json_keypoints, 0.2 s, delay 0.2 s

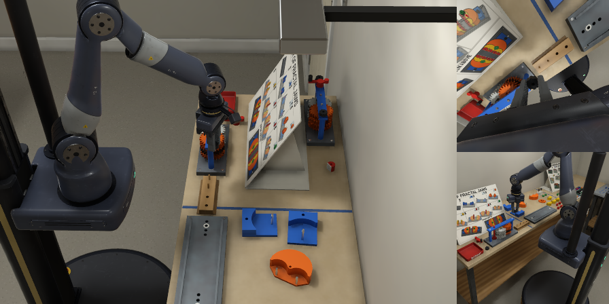R 417 113 952, 0 1 -100, -39 -92 -1, 22. Base. Camera 527 -1120 2022, -4 75 -67, 100 4 -2
{"arm": {"points": [416.5, 112.0, 1072.2, 425.0, 132.5, 952.3, 408.6, 93.3, 952.0]}, "base": [0.0, 0.0, 0.000]}

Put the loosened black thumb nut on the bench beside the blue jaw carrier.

{"arm": {"points": [442.6, 35.8, 1042.8, 457.5, 42.9, 922.9, 427.9, 29.0, 922.8]}, "base": [0.1, 0.0, 0.000]}
